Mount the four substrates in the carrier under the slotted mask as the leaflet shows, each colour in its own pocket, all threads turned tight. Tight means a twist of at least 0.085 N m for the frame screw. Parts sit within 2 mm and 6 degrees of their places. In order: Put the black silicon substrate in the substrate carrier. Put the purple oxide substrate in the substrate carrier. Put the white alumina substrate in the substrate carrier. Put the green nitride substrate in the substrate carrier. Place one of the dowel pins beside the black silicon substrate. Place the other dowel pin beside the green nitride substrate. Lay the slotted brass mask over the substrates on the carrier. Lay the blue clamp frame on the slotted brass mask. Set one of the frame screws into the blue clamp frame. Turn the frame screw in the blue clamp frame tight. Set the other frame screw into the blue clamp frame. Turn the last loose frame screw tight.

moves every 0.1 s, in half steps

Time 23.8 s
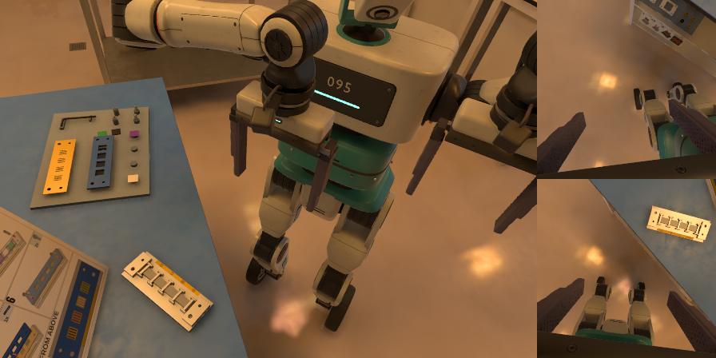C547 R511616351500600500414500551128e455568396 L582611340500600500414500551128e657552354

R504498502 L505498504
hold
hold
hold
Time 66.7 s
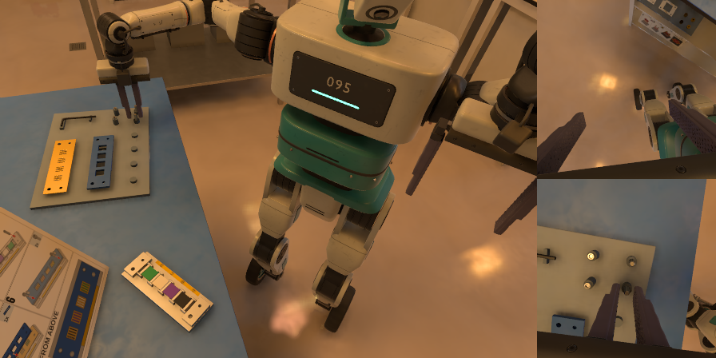C547 R413678471500600500597500525021e470614519 L583610340500600500414500551128e656552353

R500508500
hold
hold
R500500500502500499479
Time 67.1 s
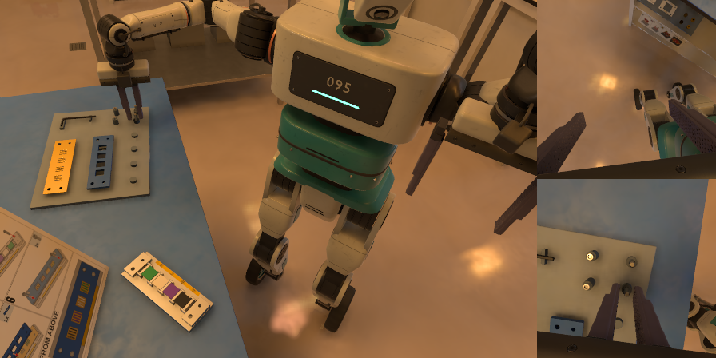C547 R413679471500600500597500524021e470614520 L583610340500600500414500551128e656552353

hold
hold
hold
hold
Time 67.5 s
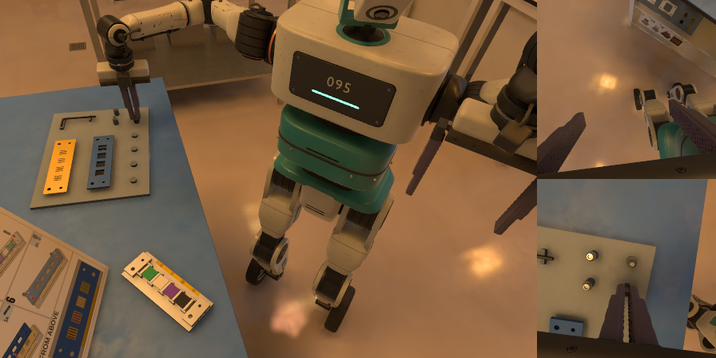C547 R413679471501600501597499524007e470614519 L583610340500600500414500551128e656552353

hold
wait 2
R501476497e500504500
R503452491498502501500e497498499
R516448460500504500500e482472498
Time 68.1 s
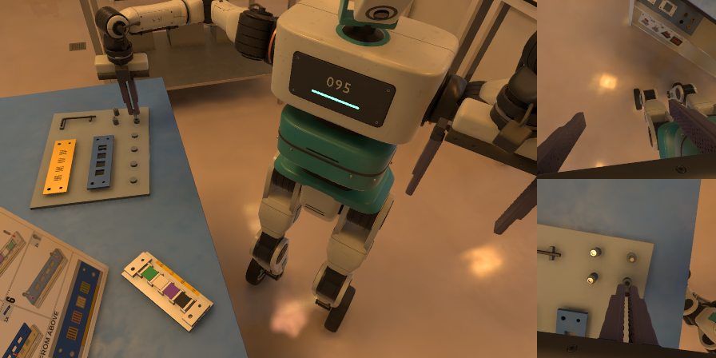C547 R414672469500600500597500523007e469614519 L583610340500600500414500551128e656552353

R531458428500508500500
R539478408500510500500
R542494401499510498500
R542500399499510498500e437486461
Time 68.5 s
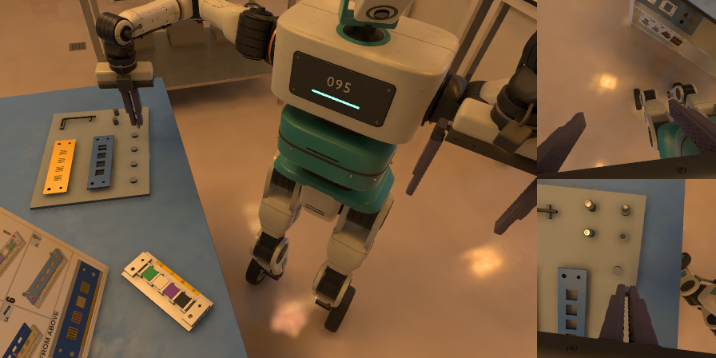C547 R422668448500600501599500516007e460608515 L583610340500600500414500551128e656552353

R543500396499510498500e432488454
R543498396497510499500e430480443
R542500399497510499500e430472432
R542500399499510498500e428468423
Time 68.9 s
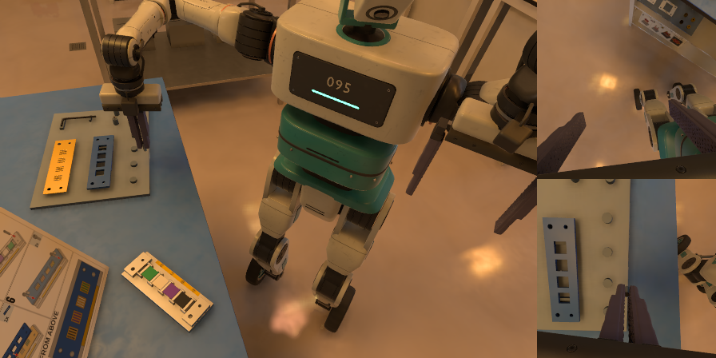C547 R432668426500600501600500509007e444604502 L583610340500600500414500551128e656552353

R541500397499510498500e431468409
R543500396498512501500
R543500396498512501500
R541500397497510499500
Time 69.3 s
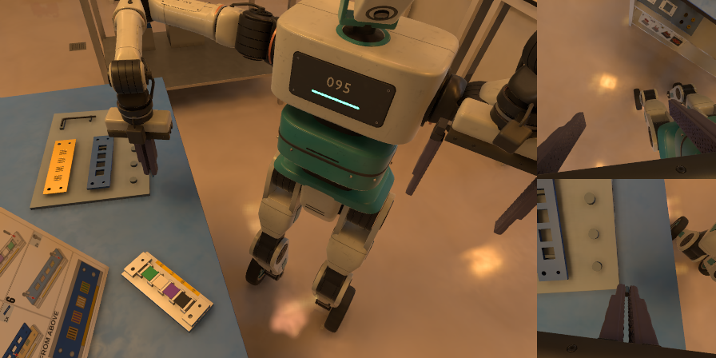C547 R441668403500600501600500500007e429596479 L583610340500600500414500551128e656552353

R541498397497510499500e469466386
R541498397497510499500
R541498397497510499500
R543500396497510499500
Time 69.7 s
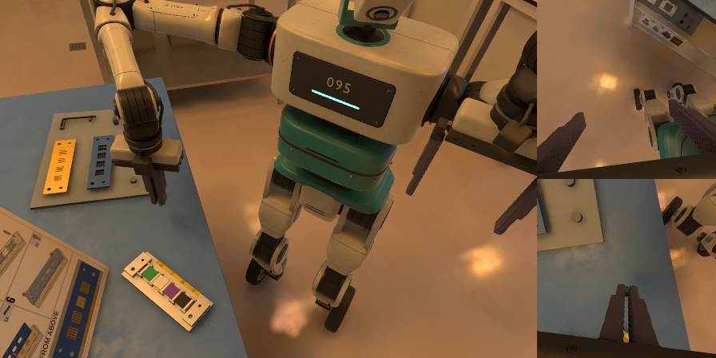C547 R451668380500600501600500493007e424590452 L583610340500600500414500551128e656552353

R541500397497510499500
R541500397497510499500
R541500397498510501500e528486392
R541498397498510501500
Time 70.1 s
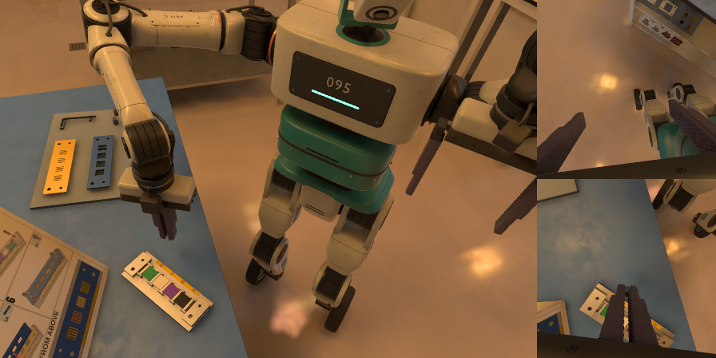C547 R460668357500600501599501485007e428587427 L583610340500600500414500551128e656552353

R541498397497510499500
R541500397497510499500
R541502397498512501500
R540504398498510501500
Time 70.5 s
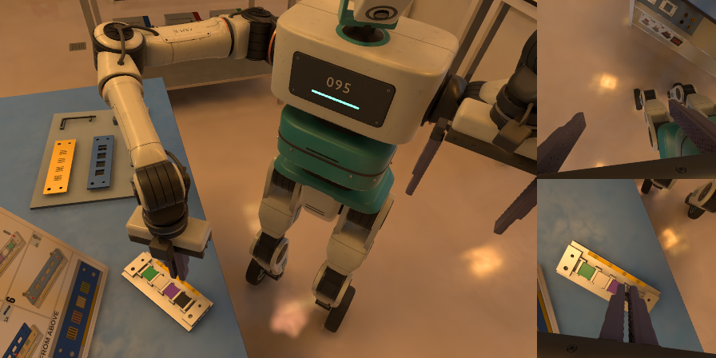C547 R470668335500600501597500476007e439588405 L583610340500600500414500551128e656552353

R538512406498508501500
R524526433497506499500
R512536461496504501500
R502528484
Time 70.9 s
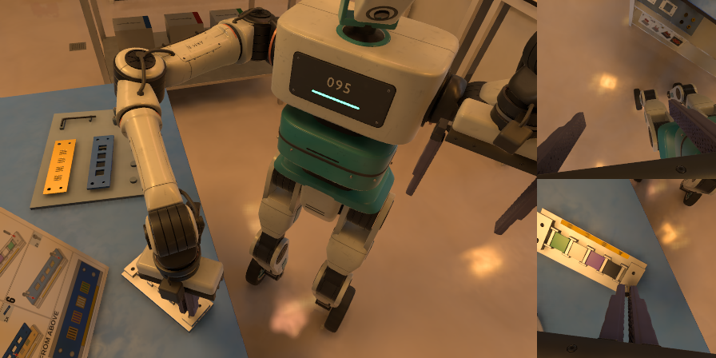C547 R475674322500600500596500473007e451593392 L583610340500600500414500551128e656552353

R499514496
R497506499500500500500
hold
hold
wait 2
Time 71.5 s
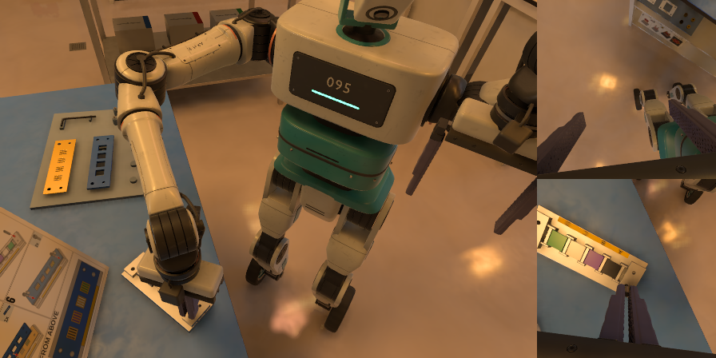C547 R475675322500600500596500472007e451594391 L583610340500600500414500551128e656552353

R498504501
R498508501
R498510501
R500510500
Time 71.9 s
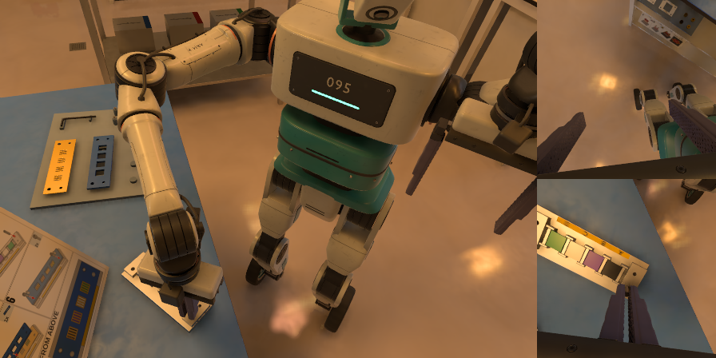C547 R475677322500600500596500472007e451595391 L583610340500600500414500551128e656552353

R500512500
R500512500
R500508500500500500512
hold
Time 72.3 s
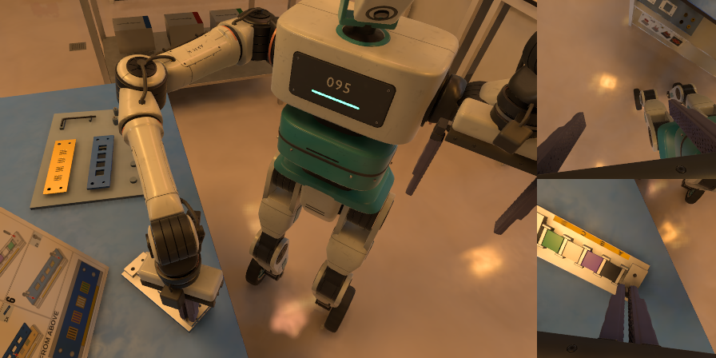C547 R475679322500600500596500472007e451596391 L583610340500600500414500551128e656552353

hold
hold
hold
hold
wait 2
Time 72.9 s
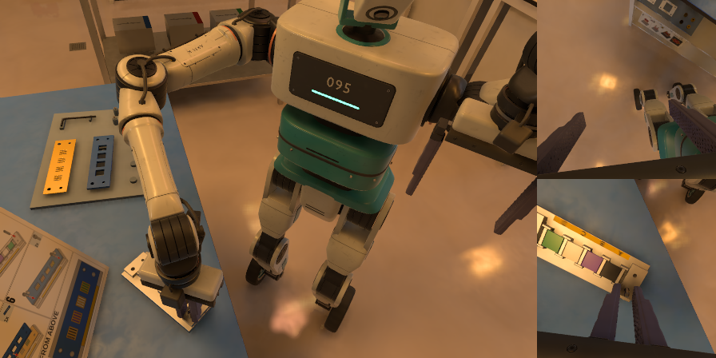C547 R475679322500600500596500472019e451596391 L583610340500600500414500551128e656552353

R498480504
R494462516
R479466548500498500500
R467484580
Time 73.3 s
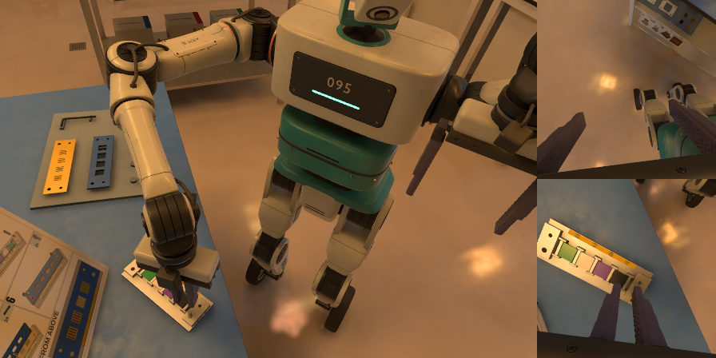C547 R472673329499600500596501473019e446592396 L583610340500600500414500551128e656552353

R460494595502498499500
R461498599502496499500e440484586
R460500602e447488589
R460502602502498499500e454496592
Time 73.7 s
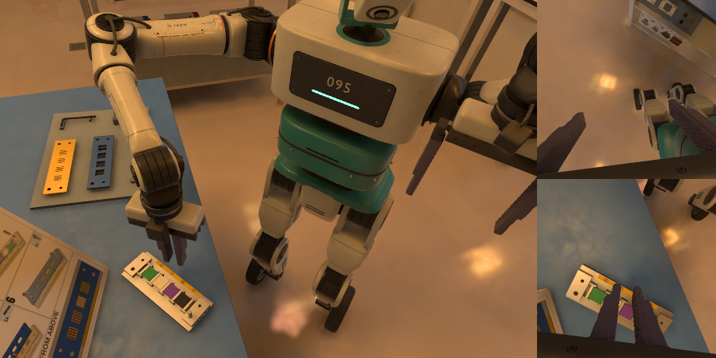C547 R463673351500600499597500475019e433589415 L583610340500600500414500551128e656552353

R459502600502496499500e460500597
R459500600e468500599
R460500602503496501500e474504605
R460502602e483506606
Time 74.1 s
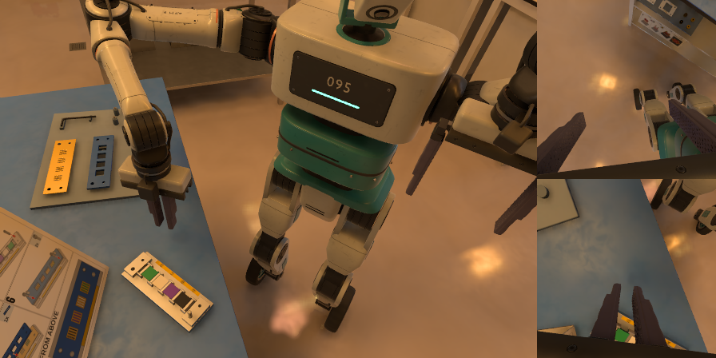C547 R454673373500600499598500478019e425589438 L583610340500600500414500551128e657552353

R459502600502498499500
R459500600502496499500
R461500599
R461500599503498501500
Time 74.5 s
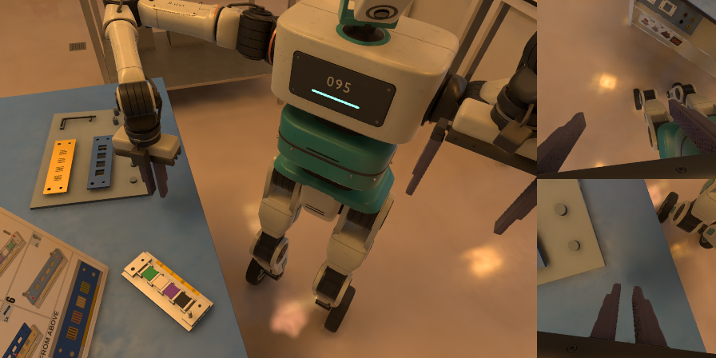C547 R445673395500600499598500480019e425593464 L583610340500600500414500551128e657552353

R461500599503496501500
R459502600
R459502600503498501500
R461500599503496501500
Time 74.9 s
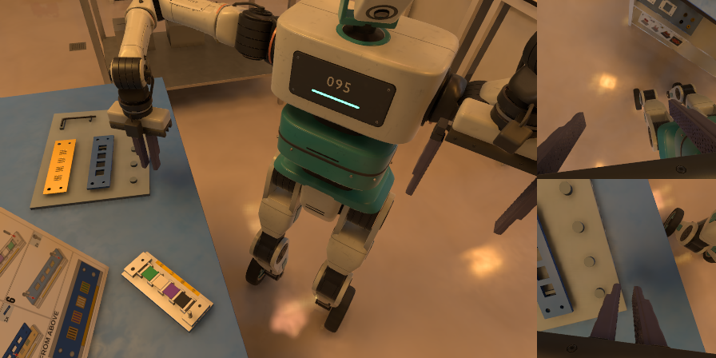C547 R437673417500600500598500482019e434599490 L583610340500600500414500551128e657552353

R460500597e567534592
R461500599502498499500e575538585
R461500599502498499500e574532570
R459500600503496501500e572522560
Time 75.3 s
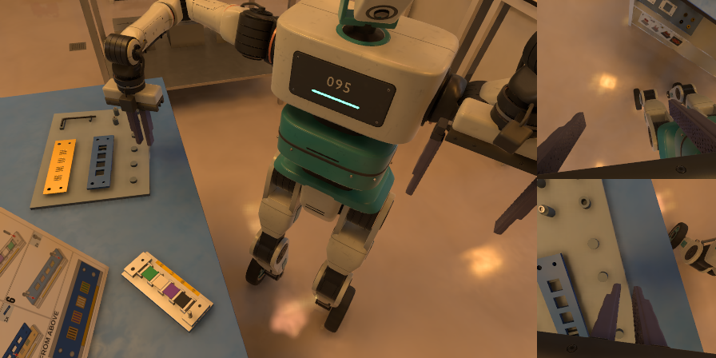C547 R428673439501600499599499485019e451607509 L583610340500600500414500551128e656552353

R458500599501496502500e569516548
R460500597e566514540
R461502599503498501500e555506531
R459502600503496501500e550502527
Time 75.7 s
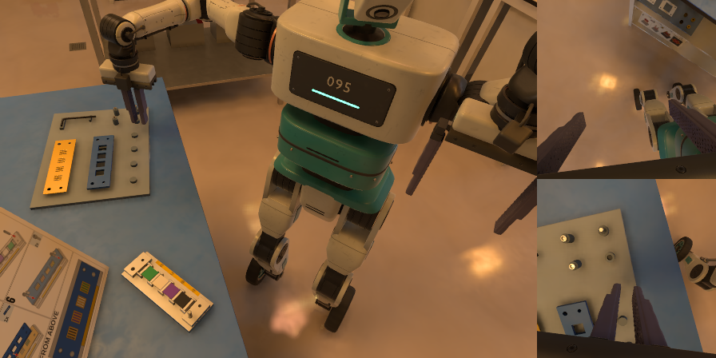C547 R419673462501600500599499487019e466610518 L583610340500600500414500551128e656552353

R460500597e543502521
R463500591501496502500e531498513
R470502573e520498508
R478504553e513498505
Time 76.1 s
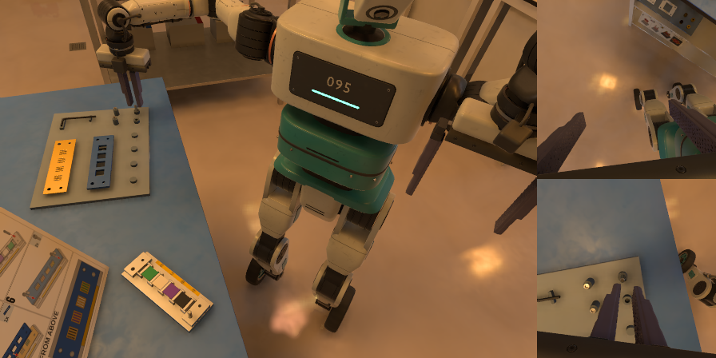C547 R412673480501600499599499489019e473610522 L583610340500600500414500551128e656552353

R487506528e503500501
R496508508
hold
hold
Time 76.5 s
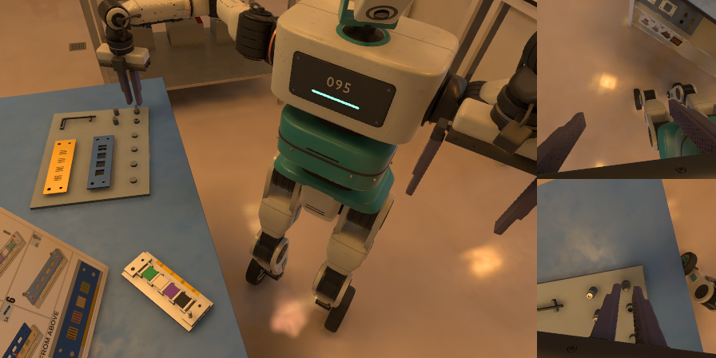C547 R411674482500600500599500489019e474610522 L583610340500600500414500551128e656552353

hold
R499510498
R499518498
R499518498
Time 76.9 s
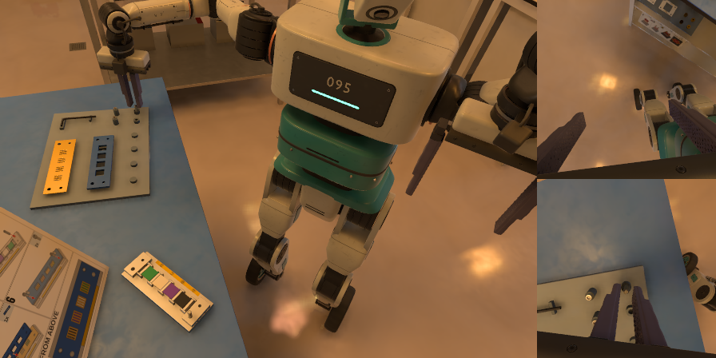C547 R411677482500600500599500489019e474610522 L583610340500600500414500551128e656552353

R500516500
R500512500
R500508500
hold
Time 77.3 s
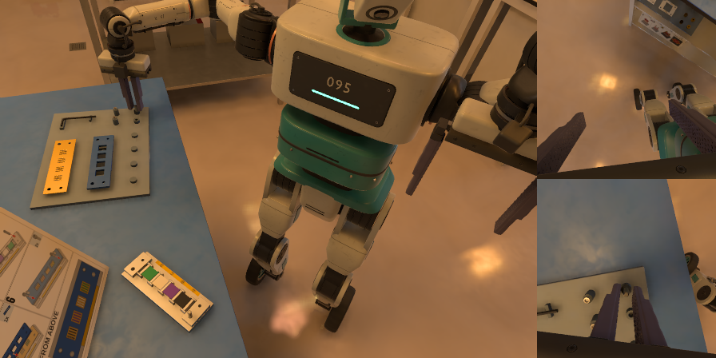C547 R411679482500600500599500489019e474611522 L583610340500600500414500551128e656552353

hold
R500500500500500500481
hold
hold
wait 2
